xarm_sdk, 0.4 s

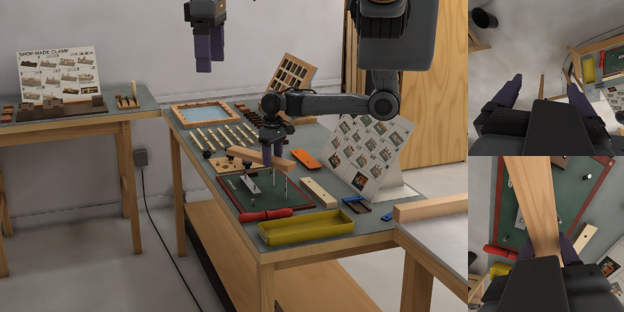R 364 -269 126, 0 1 -100, -48 -88 0, 49. L 371 466 632, 0 0 -100, 0 -100 0, 94. Base. Camera 62 1597 883, 21 -91 -36, -98 -22 -2
right.set_servo_cartesian([363.8, -268.7, 126.4, -179.8, 0.3, -28.6])
right.set_gripper_position(447)
left.set_servo_cartesian([370.9, 465.9, 632.0, -180.0, 0.0, 0.0])
left.set_gripper_position(850)
base.move(0.0, 0.0, 0.0)

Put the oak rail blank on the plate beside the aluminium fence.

right.set_servo_cartesian([362.5, -232.9, 125.9, -179.6, -0.2, -45.2])
right.set_gripper_position(359)
left.set_servo_cartesian([370.8, 465.9, 632.0, -180.0, 0.0, 0.0])
